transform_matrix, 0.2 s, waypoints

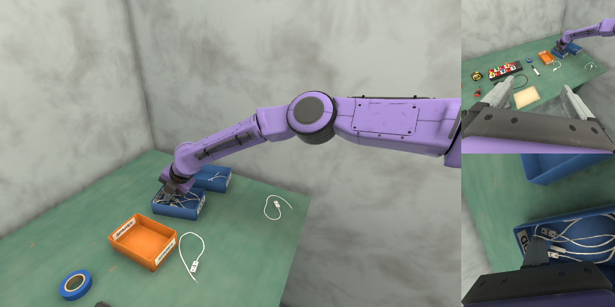R 613 -662 32, 39 -31 -87, -77 42 -49, 0. L 488 5 402, 40 -75 -52, -92 -36 -19, 94. Camera 516 -58 540, -16 -85 -51, -98 18 0
right matrix: -0.513 -0.766 0.388 0.613 -0.855 0.417 -0.308 -0.662 0.074 -0.490 -0.869 0.032; gripper: 0.000
left matrix: 0.040 -0.915 0.401 0.488 -0.552 -0.355 -0.754 0.005 0.833 -0.191 -0.519 0.402; gripper: 0.094

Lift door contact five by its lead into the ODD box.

stay
